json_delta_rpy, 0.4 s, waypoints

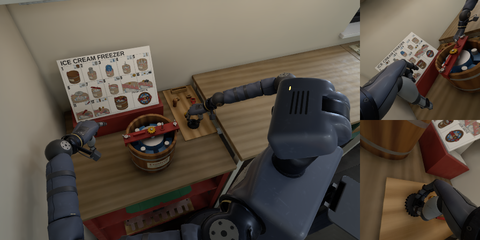R 515 -313 34, 0 0 -100, 87 50 0, 20, tips 15 30 124, 23 64 125, 6 64 125, -10 42 56, -22 42 51. L 633 178 297, 15 -30 -94, -41 85 -34, 68, tips 15 10 123, 15 -103 124, 6 -43 75, -10 -41 66, -22 -40 59. Base. Camera 101 396 1063, 36 -51 -78, -76 -64 6

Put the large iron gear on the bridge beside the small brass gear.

{"right": {"position": {"x": 30.6, "y": 72.5, "z": 123.5}, "rotation": {"roll": 0.4, "pitch": -0.1, "yaw": 10.3}, "grip": 0.00, "thumb": {"thumb_x": 4.0, "thumb_y": 32.4, "thumb_z": -14.0}, "index": {"index_x": -1.8, "index_y": -19.2, "index_z": -6.3}, "middle": {"middle_x": -0.8, "middle_y": -18.8, "middle_z": -7.3}, "ring": {"ring_x": -0.1, "ring_y": 0.2, "ring_z": -0.3}, "little": {"little_x": 0.6, "little_y": -0.9, "little_z": 0.6}}, "left": {"position": {"x": -0.1, "y": 0.0, "z": 0.1}, "thumb": {"thumb_x": 0.3, "thumb_y": -0.7, "thumb_z": 0.3}, "middle": {"middle_x": -0.2, "middle_y": 0.5, "middle_z": 0.6}, "ring": {"ring_x": 0.0, "ring_y": 0.0, "ring_z": 0.1}, "little": {"little_x": -0.1, "little_y": -0.2, "little_z": -0.6}}}
